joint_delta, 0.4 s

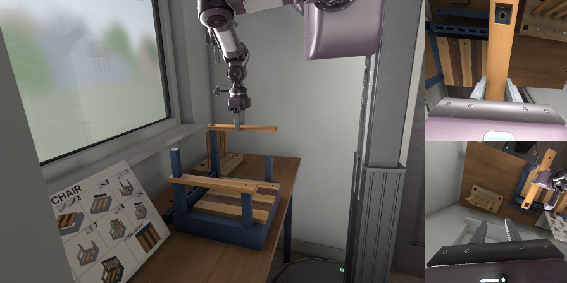R joints 135 38 -130 97 -77 33 127, 506 -241 574, 0 0 -100, -25 97 0, 40. L joints 87 3 -113 94 -67 -4 -8, 376 -45 308, -1 -1 -100, -15 -99 1, 42. Torso joints 946. Base. Camera 190 931 546, 29 -91 -29, -96 -28 -7

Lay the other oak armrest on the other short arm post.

L479492484477518488486490 B500500500
